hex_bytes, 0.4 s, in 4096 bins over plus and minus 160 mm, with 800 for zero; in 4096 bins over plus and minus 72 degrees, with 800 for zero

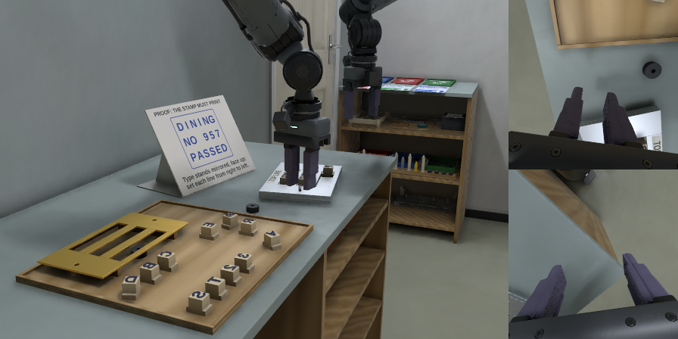R 286 269 1471, 0 100 0, 87 0 48, 74. L 87 311 997, 0 100 1, -77 0 64, 29. Base. Camera 382, 0 28 96, 100 1 0

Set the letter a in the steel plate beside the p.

800800800800800800367D086177F080D806940B16800800800
